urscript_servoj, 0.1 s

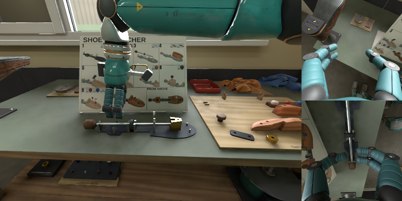R joints 85 23 -64 79 -106 88 77, 488 45 69, 0 10 -99, -99 13 1, 20, tips 0 -19 129, 12 19 131, -12 18 131. L joints 60 87 -31 126 -117 84 -21, 507 349 259, 60 16 -79, 26 -97 0, 69, tips 0 44 145, 12 -43 147, -12 -43 147. Torso joints 458. Base. Head -7 28. Camera 197 -11 252, 88 -11 -46, -12 -99 0
servoj([1.4844, 0.4063, -1.1095, 1.3829, -1.8532, 1.5323, 1.3515]) # right
rq_move(214) # right
set_thumb([0.000, -0.019, 0.129]) # right
set_index([0.012, 0.019, 0.131]) # right
set_middle([-0.012, 0.018, 0.131]) # right
servoj([1.0455, 1.5215, -0.5385, 2.1968, -2.0444, 1.4714, -0.3634]) # left
rq_move(115) # left
set_thumb([0.000, 0.044, 0.145]) # left
set_index([0.012, -0.043, 0.147]) # left
set_middle([-0.012, -0.043, 0.147]) # left
set_torso([0.458])
set_base([0.000, 0.000, 0.0000])
set_head([-0.1214, 0.4804])

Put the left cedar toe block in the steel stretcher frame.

servoj([1.5032, 0.4144, -1.0967, 1.3958, -1.8359, 1.5538, 1.3599]) # right
rq_move(114) # left
set_base([0.000, 0.000, 0.0002])
set_head([-0.1203, 0.4803])
